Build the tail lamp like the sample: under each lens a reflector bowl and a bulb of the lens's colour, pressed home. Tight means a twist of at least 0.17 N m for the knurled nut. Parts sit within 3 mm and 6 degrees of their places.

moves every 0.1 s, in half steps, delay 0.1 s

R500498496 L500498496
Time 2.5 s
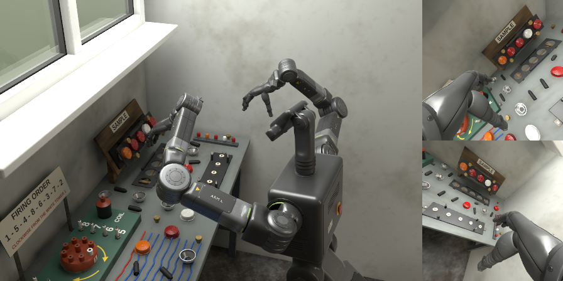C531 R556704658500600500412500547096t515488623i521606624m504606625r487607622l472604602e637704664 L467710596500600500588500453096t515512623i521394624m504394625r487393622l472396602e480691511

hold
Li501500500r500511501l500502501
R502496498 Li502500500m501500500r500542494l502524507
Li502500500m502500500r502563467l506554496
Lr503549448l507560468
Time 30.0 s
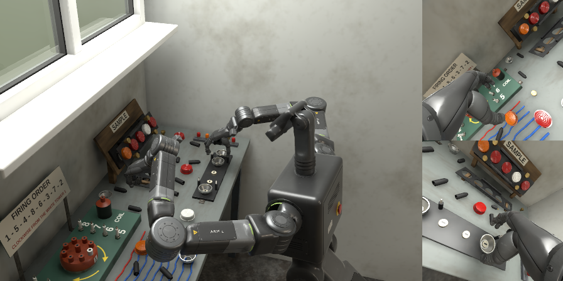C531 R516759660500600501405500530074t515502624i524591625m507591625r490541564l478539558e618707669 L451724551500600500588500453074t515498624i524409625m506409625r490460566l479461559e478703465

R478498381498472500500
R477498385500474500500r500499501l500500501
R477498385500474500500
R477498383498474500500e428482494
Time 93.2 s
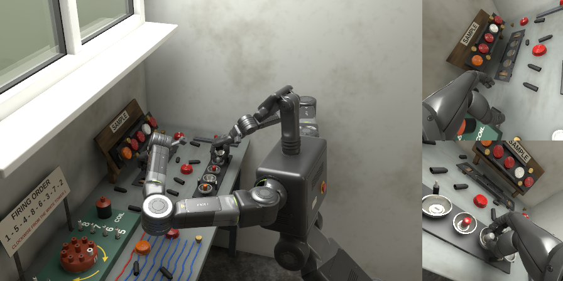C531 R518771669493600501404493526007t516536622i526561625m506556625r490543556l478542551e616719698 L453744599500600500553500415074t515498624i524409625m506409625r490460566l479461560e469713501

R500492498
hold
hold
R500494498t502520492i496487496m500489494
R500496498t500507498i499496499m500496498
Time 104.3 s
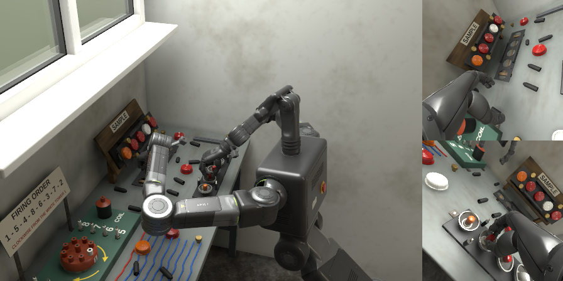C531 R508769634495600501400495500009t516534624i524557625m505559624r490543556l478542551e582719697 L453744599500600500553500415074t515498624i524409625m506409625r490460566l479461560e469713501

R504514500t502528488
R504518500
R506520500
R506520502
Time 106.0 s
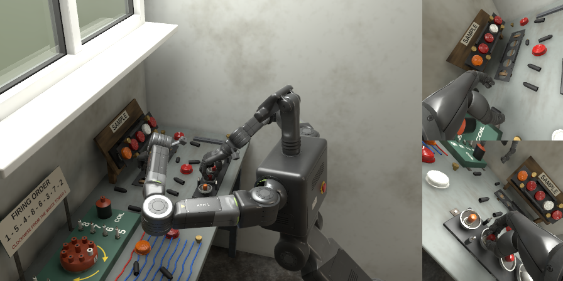C531 R509771634493600501400493500009t515535623i523558625m506559624r490543556l478542551e583721698 L453744599500600500553500415074t515498624i524409625m506409625r490460566l479461560e469713501

R504516502
R502510502
R502506502
R502502500
R500498500
R500494500
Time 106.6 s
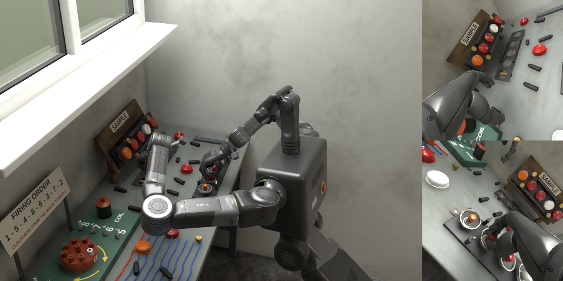C531 R509771634494600501400494500009t515535623i524558625m506559624r490543556l478542551e583720698 L453744599500600500553500415074t515498624i524409625m506409625r490460566l479461560e469713501

R500492500
hold
hold
R500496500t502522491i498489496m500489495
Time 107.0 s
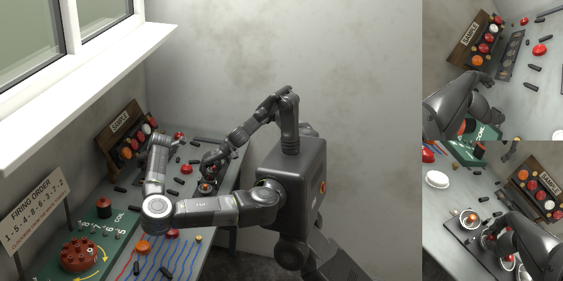C531 R508770634495600501400495500009t515534623i524558625m506559625r490543556l478542551e582720697 L453744599500600500553500415074t515498624i524409625m506409625r490460566l479461560e469712501

R500498500t501508498i499496499m500496499
Rt500499500i500501500m500501500
R502494500t500499500i500501500m500501500
R502484500t500499500i500502500m500502500
R504474502500502500500t500499500i500502500m500502500
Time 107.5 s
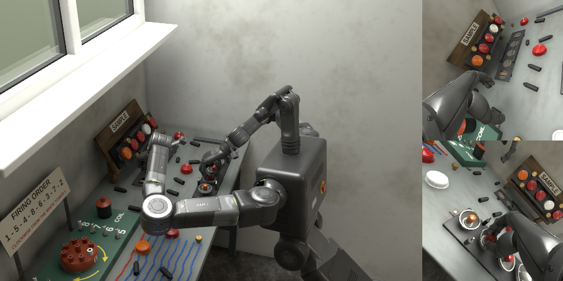C531 R508770634495600501400495500013t516532624i524560625m506561625r490543556l478542551e582720698 L453744599500600500553500415074t515498624i524409625m506409625r490460566l479461560e469712501

R508464514500512500500t500495500i500506500m500505500r500499501l500499501
R513462528498522500500t499494500i500508500m500507500r500499502
R519472547498532498500r500498506l501498505e532480507
R522484559498538498500t500497500r500499504l501499503
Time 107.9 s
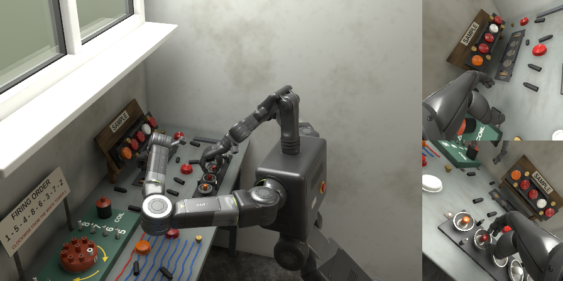C531 R509764637495600501400495508023t515528624i524565625m506566625r490542557l478541552e584717698 L453744599500600500553500415074t515498624i524409625m506409625r490460566l479461560e469712501

R524492565498540498500r500499507l501499505
R524494565498540500500r500499505l500499504
R524496565500540500500r500499503l500499504
R524498563500540498500r500500502
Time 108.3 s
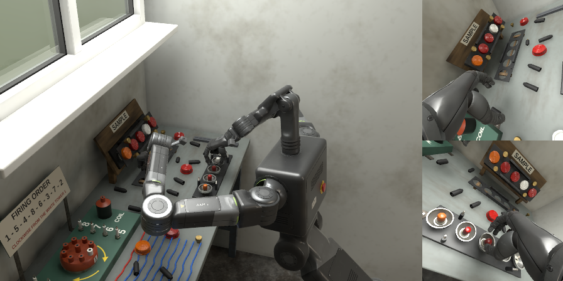C531 R514762649496600500406496535029t515525624i524568625m506569625r490540564l479539558e593715699 L453744599500600500553500415074t515498624i524409625m506409625r490460566l479461560e469712501

R524498563500540498500
R524498565498540500500
R524498565498540500500
R522500563500540498500
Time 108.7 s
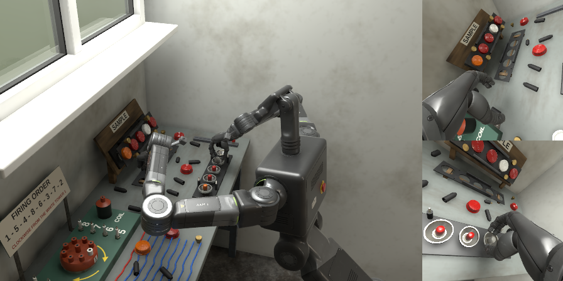C531 R518761663497600500420497559029t515525624i524569625m506569625r490540566l478539560e601716700 L453744599500600500553500415074t515498624i524409625m506409625r490460566l479461560e469712501

R522498563500540498500
R524498565500540498500
R524498565500538500500e522492497
R524498563500540500500e518494499
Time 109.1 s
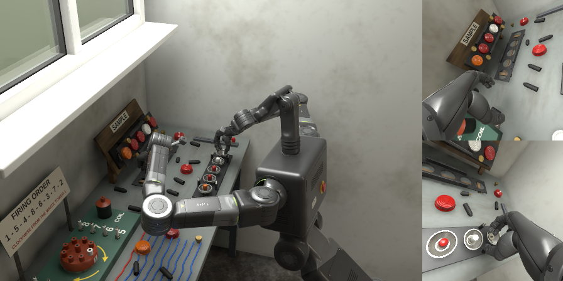C531 R523762676498600500440498580029t515525624i524569625m506569625r490540566l478539560e606716699 L453744599500600500553500415074t515498624i524409625m506409625r490460566l479461560e469712501

R524496563500540500500
R524498563500540498500
R522498565500540498500
R522498563500538498500
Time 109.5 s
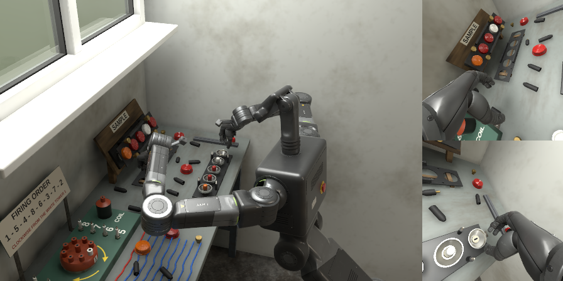C531 R528762690498600500464499593029t515525624i524569625m506569625r490540566l478539560e610715699 L453744599500600500553500415074t515498624i524409625m506409625r490460566l479461560e468713501

R524498563500540498500
R524498563500540500500
R522500563500540500500
R524502563500540498500
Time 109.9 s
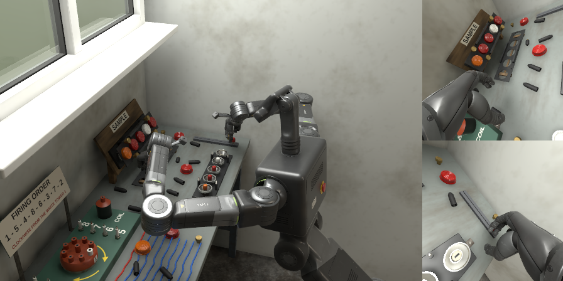C531 R532762703499600500492500600029t515525624i524569625m506569625r490540566l478539560e611716699 L453744599500600500553500415074t515498624i524409625m506409625r490460566l479461560e468713501

R522506561500538498500
R522510557502536498500
R515514538502528500500
R509518518500516500500
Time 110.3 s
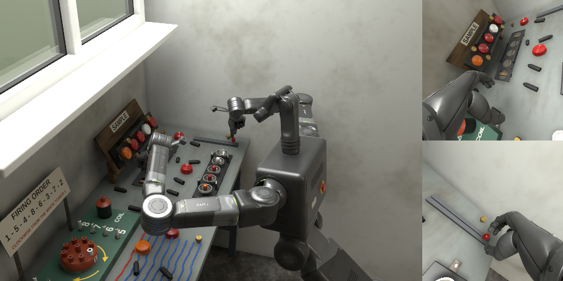C531 R536763716500600500519500598029t515525624i524569625m506569625r490540566l478539560e611717699 L453744599500600500553500415074t515498624i524409625m506409625r490460566l479461560e468713501

R502512504500506500500
hold
hold
hold
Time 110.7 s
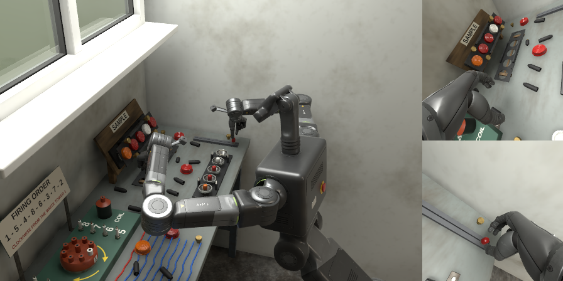C531 R537766719500600500526500597029t515525624i524569625m506569625r490540566l478539560e610717699 L453744599500600500553500415074t515498624i524409625m506409625r490460566l479461560e468713501

hold
hold
R500496496
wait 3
R500508496506500498500t500504500i500495500m500495500
R500518494510500498500
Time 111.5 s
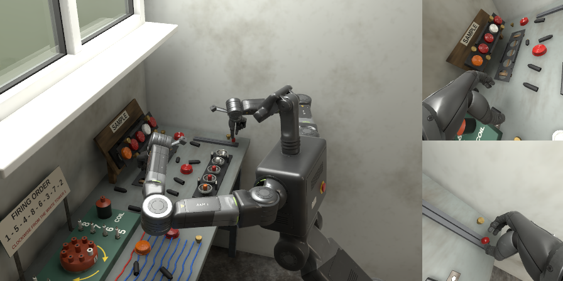C531 R537766718500600500526500597029t515525624i524569625m506569625r490540566l478539560e610717699 L453744599500600500553500415074t515498624i524409625m506409625r490460566l479461560e468713501

R502524494510500498500i500495500m500495500
R502526498506500498500t500503500i500495500m500495500
R502520498t500503500i500495500m500495500
R502510498t500503500i500495500m500495500
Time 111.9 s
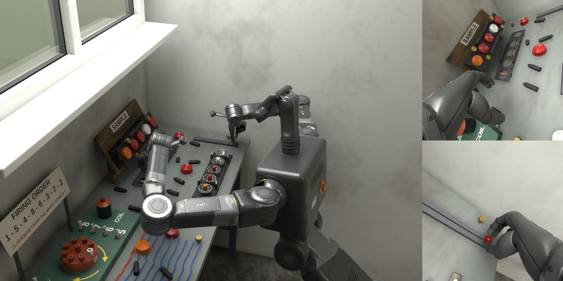C531 R537771718501600506526494596018t515529624i524562625m506562625r490540566l478539560e609719699 L453744599500600500553500415074t515498624i524409625m506409625r490460566l479461560e468713501

Rt500503500i500495500m500495500
Rt499500500i500499500m500499500
R500498498t500509498i499496498m500496498r500500499l501501499
Rt502518494i498492496m500493495r500500497l501500497
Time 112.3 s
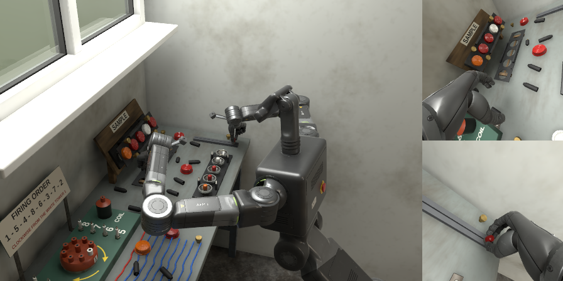C531 R538772718502600506526494596013t515530624i524558626m506558626r490540566l478539560e609719699 L453744599500600500553500415074t515498624i524409625m506409625r490460566l479461560e468713501

Rt503523491i497489495m500490494l501500497
Rr500500497l501500497
Rt502522492i498488496m499489495r500500497l501500497
Rr500500497
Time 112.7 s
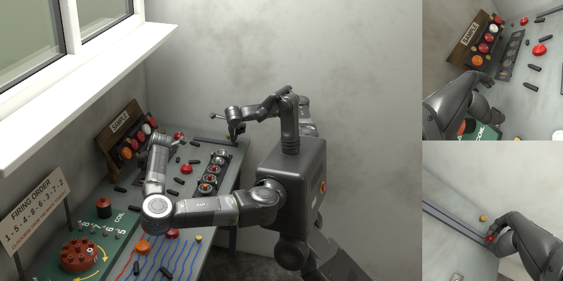C531 R537773718502600506526494596010t516533623i523558625m507558624r490540563l479539556e609719699 L453744599500600500553500415074t515498624i524409625m506409625r490460566l479461560e468713501

Rr500500497l500500498
hold
Rr500501497l500501498
R502492498e498490500
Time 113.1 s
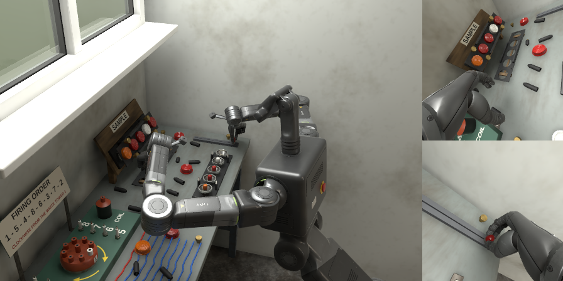C531 R537772718502600506526494596010t515533624i524557625m506558625r490540559l479539553e609719699 L453744599500600500553500415074t515498624i524409625m506409625r490460566l479461560e468713501

R502480498
R500470496500494500500r499501498l500501499
R500464494500484500500
R498464492500472500500
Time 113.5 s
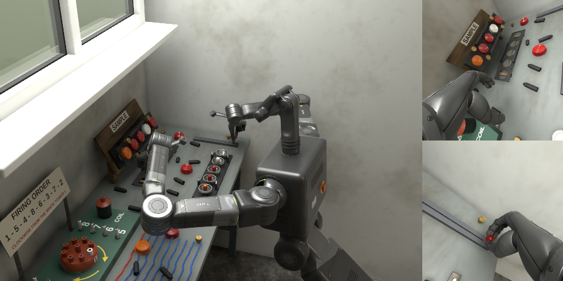C531 R537769718502600506523494597010t515533624i524557625m506558625r490541557l479541552e609717699 L453744599500600500553500415074t515498624i524409625m506409625r490460566l479461560e469712501

R494468486498464500500r500502499l500501499
R491472480498462500500
R489478474498462500500
R487482470498462500500
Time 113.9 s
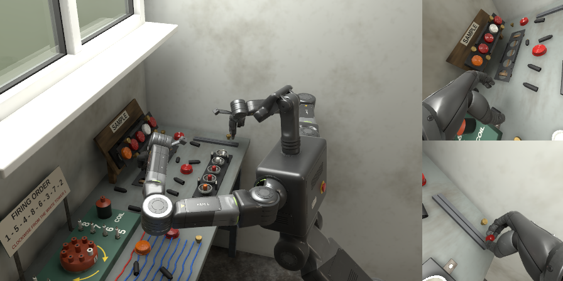C531 R536763715500600505499495600009t516534624i525557625m506558625r490543556l478542551e614716699 L453744599500600500553500415074t515498624i524409625m506409625r490460566l479461560e469713501

R487486468498460500500
R487490468500460500500
R487492468500460500500
R487494468498460502500
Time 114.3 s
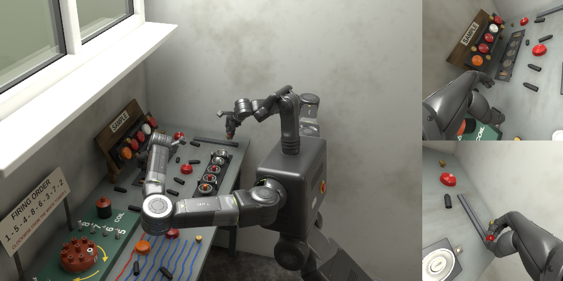C531 R533761709500600504471496596009t516534624i525557625m506558625r490543556l478542550e618716698 L453744599500600500553500415074t515498624i524409625m506409625r490460566l479461560e469713501

R487494468498462502500
R487496468500462502500
R485496468500462500500
R487498468498460500500
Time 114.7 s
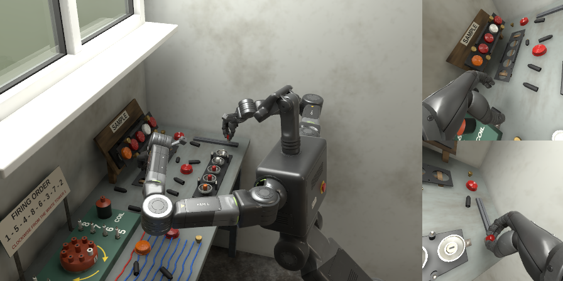C531 R530760703498600503447496585008t516534624i525557625m506558625r490543556l478542550e622716697 L453744599500600500553500415074t515498624i524409625m506409625r490460566l479461560e469713501

R487498468498460502500
R487498468500460502500
R487496468500462502500
R487496468500462502500
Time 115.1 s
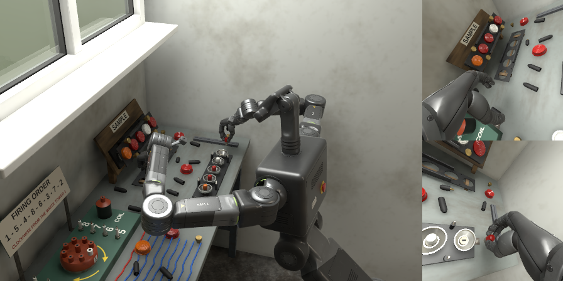C531 R527760697497600502425496566008t516534624i525556625m506558625r490543556l478542550e625716696 L453744599500600500553500415074t515498624i524409625m506409625r490460566l479461560e469713501

R487496468500462502500
R485498468500460502500
R485498468500460502500
R489502470500464500500
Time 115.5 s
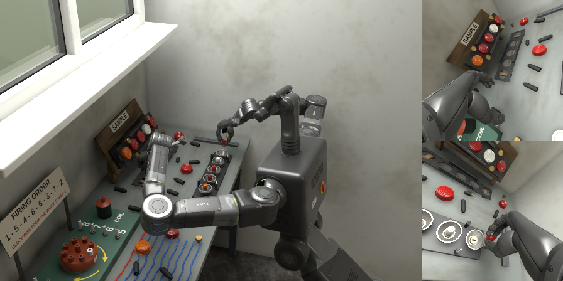C531 R524760690496600501410496543008t516534624i525556625m506558625r490543556l478542550e626717696 L453744599500600500553500415074t515498624i524409625m506409625r490460566l479461560e469713501

R491510474500472500500
R495518482500482500500
R498522492500490502500
R500518496t500521492m500489495
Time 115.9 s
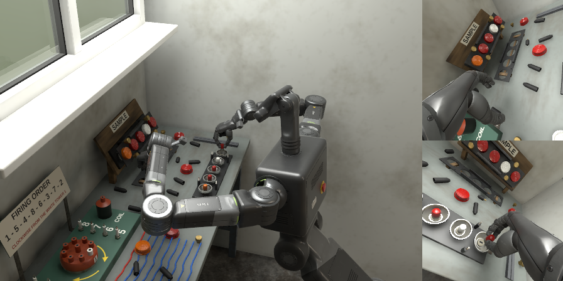C531 R522763686495600500404496527008t516534624i525556625m506558625r490543556l478542550e625717696 L453744599500600500553500415074t515498624i524409625m506409625r490460566l479461560e469713501

R502510498
hold
hold
R500496498
